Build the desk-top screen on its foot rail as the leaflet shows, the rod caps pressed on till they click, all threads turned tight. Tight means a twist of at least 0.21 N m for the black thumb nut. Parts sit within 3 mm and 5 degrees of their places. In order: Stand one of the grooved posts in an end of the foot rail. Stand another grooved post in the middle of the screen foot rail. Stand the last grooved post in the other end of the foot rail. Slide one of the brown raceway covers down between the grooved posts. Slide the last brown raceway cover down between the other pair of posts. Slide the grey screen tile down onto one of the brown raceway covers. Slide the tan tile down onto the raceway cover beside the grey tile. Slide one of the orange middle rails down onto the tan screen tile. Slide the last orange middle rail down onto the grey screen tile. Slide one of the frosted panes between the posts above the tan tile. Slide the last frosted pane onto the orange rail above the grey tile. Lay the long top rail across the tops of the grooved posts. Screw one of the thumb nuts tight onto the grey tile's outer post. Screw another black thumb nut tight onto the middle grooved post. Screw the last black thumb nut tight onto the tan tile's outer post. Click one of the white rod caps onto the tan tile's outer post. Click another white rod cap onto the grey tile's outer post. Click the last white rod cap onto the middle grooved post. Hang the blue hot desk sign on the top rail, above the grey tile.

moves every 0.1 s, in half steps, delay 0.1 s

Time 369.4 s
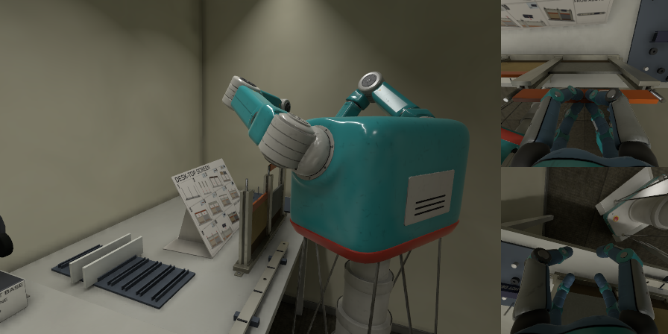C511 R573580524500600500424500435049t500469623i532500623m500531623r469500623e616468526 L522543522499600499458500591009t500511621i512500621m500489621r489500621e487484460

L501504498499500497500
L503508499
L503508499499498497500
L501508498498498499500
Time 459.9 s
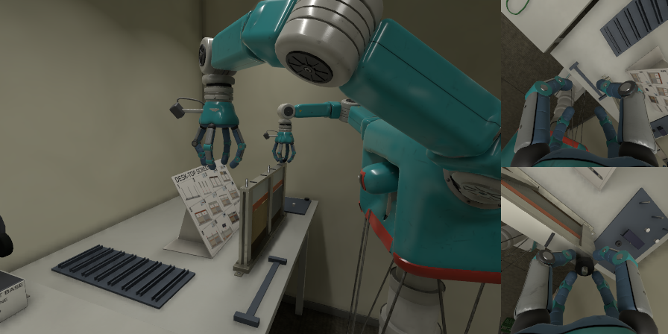C511 R533548548500600500528500596037t500474623i525500623m500525623r475500623e605490554 L478523391500600500404500527050t500532623i532500623m500468623r468500623e516474330

R502498501500390500500
R502498501500390500500
R503496499500390500500
R503496499502390501500
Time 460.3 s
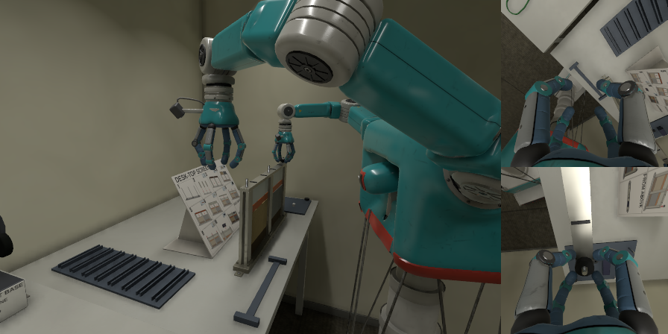C511 R533548548500600499447501585037t500474623i525500623m500525623r475500623e605491554 L478523391500600500404500527050t500532623i532500623m500468623r468500623e516474330

R502498501502392501500
R500498500500398500500
R501498498500436500500
R501496498500478500500
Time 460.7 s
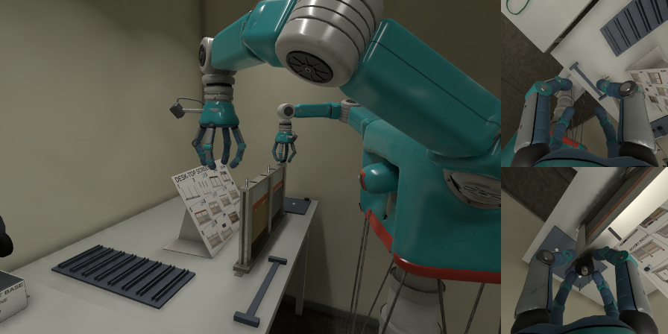C511 R533548548500600500406500535037t500474623i525500623m500525623r475500623e605491554 L478523392500600500404500527050t500532623i532500623m500468623r468500623e516474330

hold
hold
R502498501500504500500t500504500i496500500m500495500r504500500
R502498501500508500500t500505500m500494500
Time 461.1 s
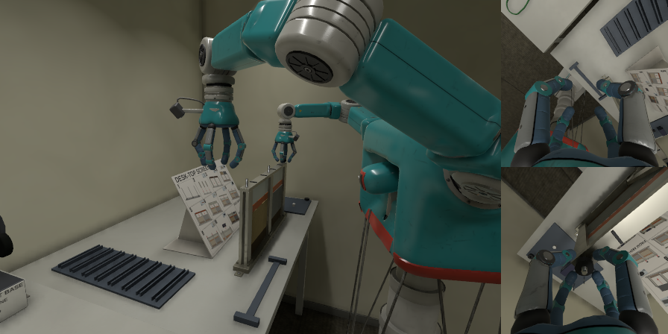C511 R533548548500600500405500532036t500475623i525500623m500525623r475500623e605491554 L478523391500600500404500527050t500532623i532500623m500468623r468500623e516474330

R503498499500514500500t500505500i495500500r505500500
R501498498500520500500t500505500i495500500m500494500r505500500
R500498500500530500500t500505500i495500500r505500500
R502496501500544500500t500502499i497500499m500496498r503500499
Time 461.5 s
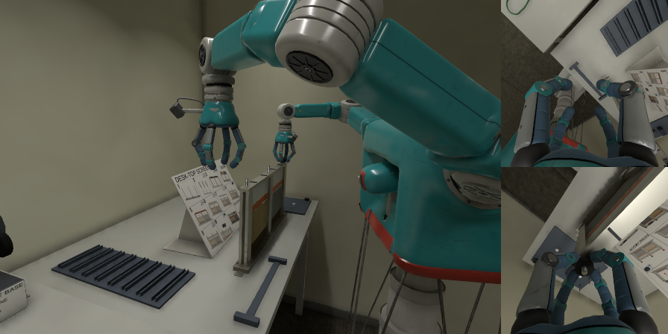C511 R533548548501600500412501547024t500481624i519500623m500519624r480500623e605491554 L478523391500600500404500527050t500532623i532500623m500468623r468500623e516474330

R503496499500570500500t500509495i487500494m500486493r513500494e499492497
R503498499500594500500t500516491i479500488m500477486r521500488
R503496499499604502500t500513494i483500491m500481490r517500491
R503496499499606502500t500512494i483500491m500481490r517500491
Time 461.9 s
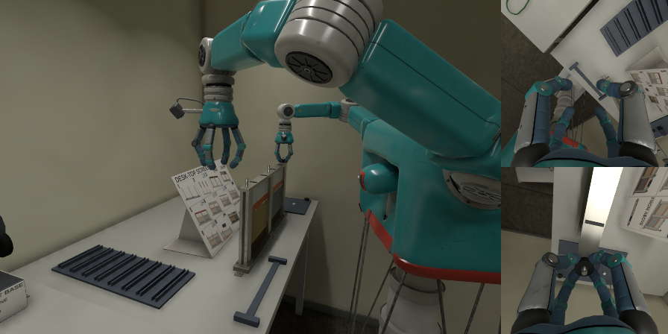C511 R533548548501600500449501586021t500483622i517500622m500517623r483500622e605490554 L478523392500600500404500527050t500532623i532500623m500468623r468500623e516474330

R503496499500608500500t500512494r517500491
R503496499500608500500
R503496499500606500500
R503496499500606500500
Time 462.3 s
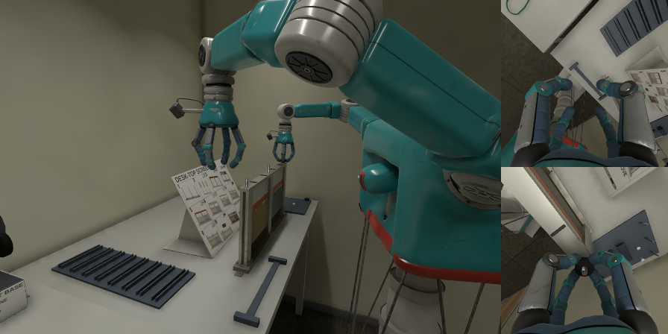C511 R533548548500600500527500596021t500483622i517500622m500517623r483500622e605491554 L478523392500600500404500527050t500532623i532500623m500468623r468500623e516474330

R501496498500606500500
R501496498499608502500
R503496499499608502500
R501496498500606500500
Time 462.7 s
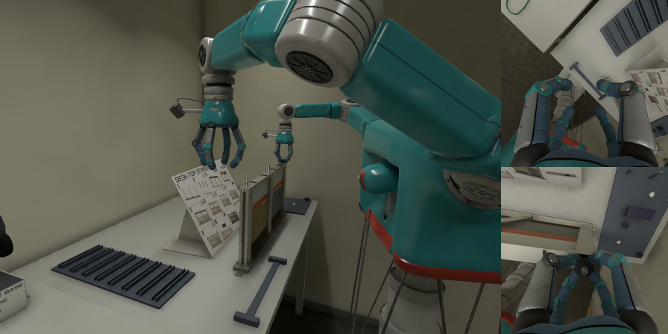C511 R533548548500600500588501547021t500483622i517500622m500517623r483500622e605491554 L478523392500600500404500527050t500532623i532500623m500468623r468500623e516474330

R501496498500606500500e499492497
R501496498500606500500
R501496498499608502500
R501496498499608502500t500514493i482500490m500480489r519500490
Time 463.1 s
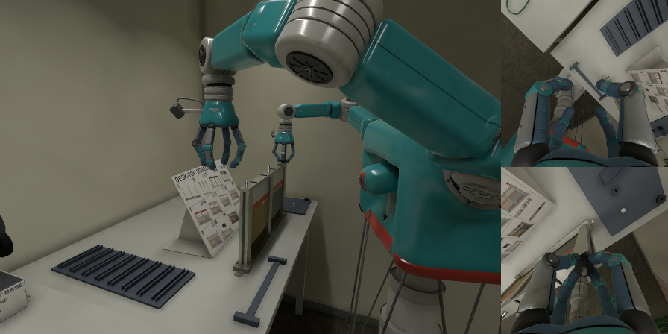C511 R533548548500600500595500469021t500483622i517500622m500517623r483500622e605490553 L478523392500600500404500527050t500532623i532500623m500468623r468500623e516474330

R501496498500606500500t500515492i479500488m500477487r521500488
R501496498500606500500t500514492i481500489m500479488r519500489
R500496500500608500500t500513494i483500491m500481490r517500491
R500496500500608500500t500514493i482500490m500480489r518500490
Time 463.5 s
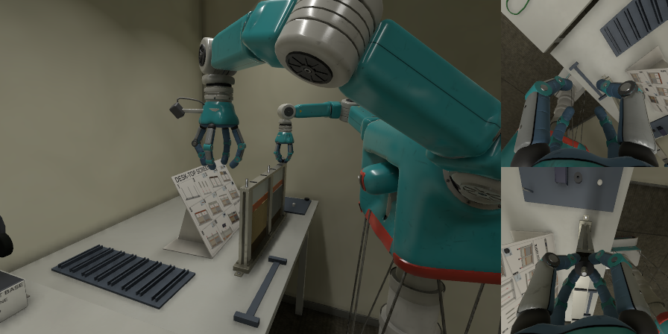C511 R533548548500600500542501409021t500483622i517500622m500517622r483500622e605490553 L478523392500600500404500527050t500532623i532500623m500468623r468500623e516474330

R501496498500606500500t500513494i483500491m500481490r517500491
R503496499499606502500t500515492i480500489m500478488r520500489
R502496501499606502500t500513493i482500491m500481490r517500491
R500496500500608500500i483500491
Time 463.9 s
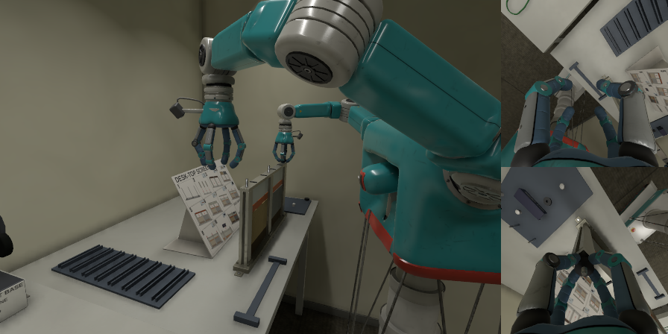C511 R533548548500600500464500407021t500483622i517500622m500517623r483500622e605490553 L478523392500600500404500527050t500532623i532500623m500468623r468500623e516474330

R501496498500608500500e497494498
R503496499500600500500
R502496501499562502500
hold
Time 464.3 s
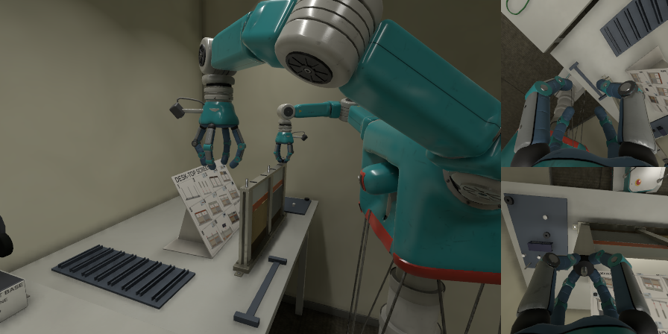C511 R533548548500600500409500459021t500483622i517500622m500517623r483500622e605490553 L478523392500600500404500527050t500532623i532500623m500468623r468500623e516474330

hold
R503496499500500500500
Rt500514493i481500490m500480489r518500490
Rt500510496i487500494m500485493r513500494
R503496499500496500500t500503499i495500498m500495498r505500498
R501496498500490500500t500499500i501500500m500501500r499500500
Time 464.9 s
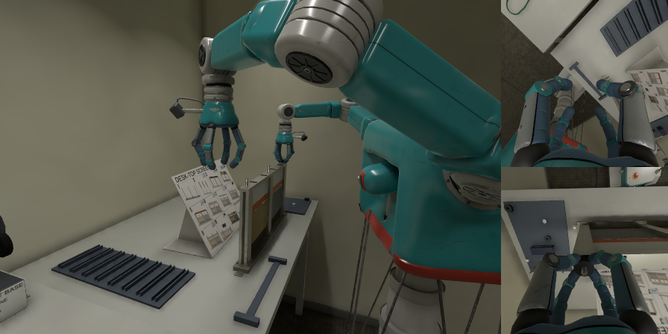C511 R533548548500600500408500460021t500483623i517500622m500517623r483500622e605490553 L478523392500600500404500527050t500532623i532500623m500468623r468500623e516474330

R502496501500484500500t500498500i502500500m500502500r498500500
R502496501500470500500t500497500i503500500m500503500r497500500
R501498498500438500500t500496500i504500500m500504500r496500500
R501498498500408500500t500495500i505500500m500506500r495500500
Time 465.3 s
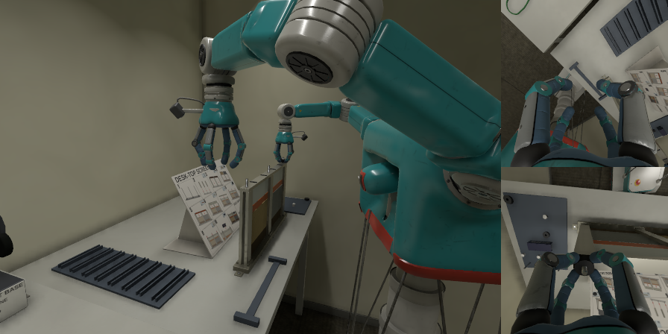C511 R533548549500600500415500447026t500480623i520500623m500520623r480500622e605490553 L478523391500600500404500527050t500532623i532500623m500468623r468500623e516474330

R503496499502394501500
R503496499503392499500m500503500
R501498498501390498500t500499500r498500501
R500498500500390500500t500499500i501500501
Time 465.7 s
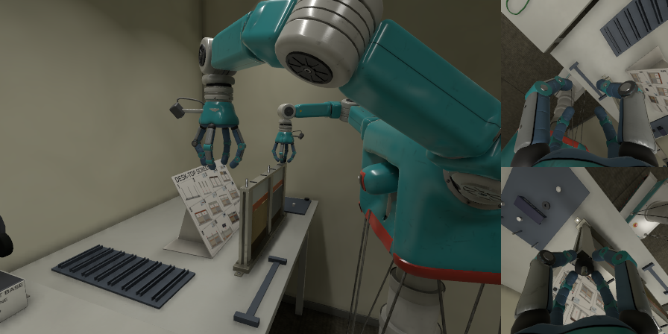C511 R533548548500600501474501403036t500476623i524500623m500525623r476500622e605490553 L478523391500600500404500527050t500532623i532500623m500468623r468500623e516474330

R502498501500392500500
R503496499500392500500
R503496499500390500500e501494498
R502498501502390501500
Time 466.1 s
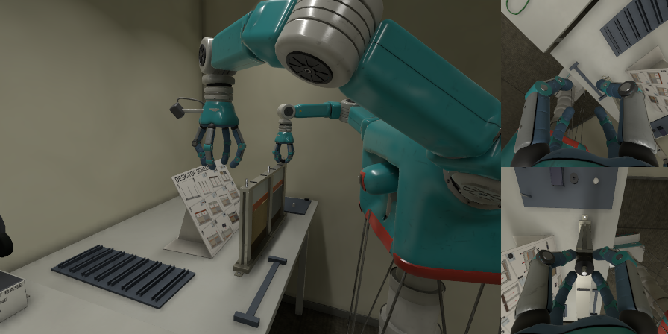C511 R533548548500600500553500416037t500475623i525500623m500525623r474500623e605491554 L478523391500600500404500527050t500532623i532500623m500468623r468500623e516474330

R500496500502390501500
R503498499500390500500
R503496499500392500500
R503498499500392500500
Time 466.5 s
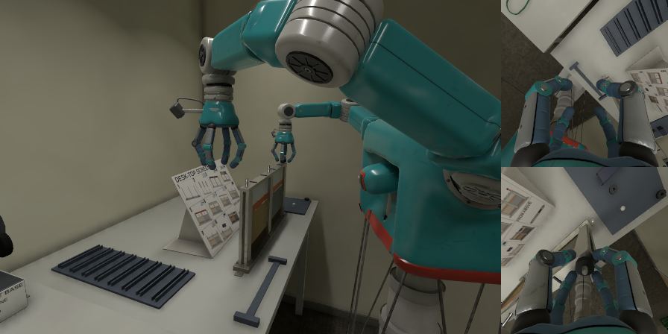C511 R533548548500600500599500483037t500475623i525500624m500525623r474500623e605490553 L478523392500600500404500527050t500532623i532500623m500468623r468500623e516474330

R500496500500390500500
R500496500502390501500
R503498499502392501500
R503498499500392500500
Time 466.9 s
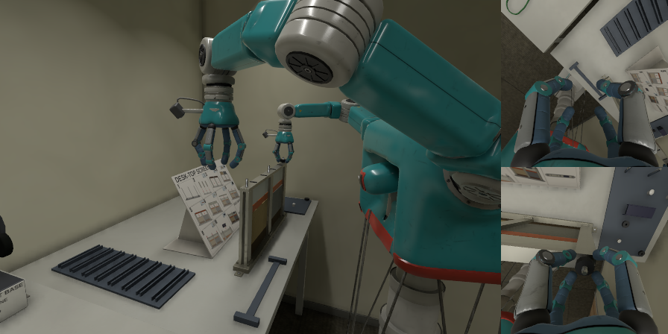C511 R533548548500600500579501561037t500475623i525500624m500525623r474500623e605491554 L478523392500600500404500527050t500532623i532500623m500468623r468500623e516474330

R502496501500390500500
R502498501500390500500e498496499
R503498499501390498500
R501496498502390501500
